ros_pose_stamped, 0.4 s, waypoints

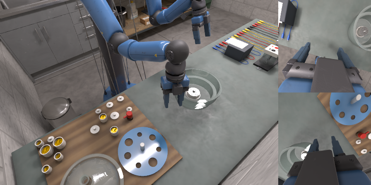R 646 -237 140, 14 -10 -99, -62 -79 -1, 46. L 508 209 184, 39 0 -92, 0 -100 0, 94. Base. Camera 850 -601 663, -49 44 -75, 71 70 -5
right_pose: {position: {x: 0.6465, y: -0.2374, z: 0.1404}, orientation: {x: 0.942, y: -0.326, z: 0.081, w: 0.024}}
right_gripper: {position: 0.0456}
left_pose: {position: {x: 0.5083, y: 0.2094, z: 0.1838}, orientation: {x: -0.980, y: 0.000, z: -0.199, w: 0.000}}
left_gripper: {position: 0.0940}
base: {forward: 0.0000, left: 0.0000, turn_left: 0.000}

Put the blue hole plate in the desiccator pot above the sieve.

right_pose: {position: {x: 0.6507, y: -0.3882, z: 0.1202}, orientation: {x: 0.852, y: -0.516, z: 0.071, w: 0.046}}
left_pose: {position: {x: 0.5084, y: 0.2092, z: 0.1838}, orientation: {x: -0.980, y: 0.000, z: -0.199, w: 0.000}}
base: {forward: 0.0001, left: 0.0001, turn_left: 0.000}
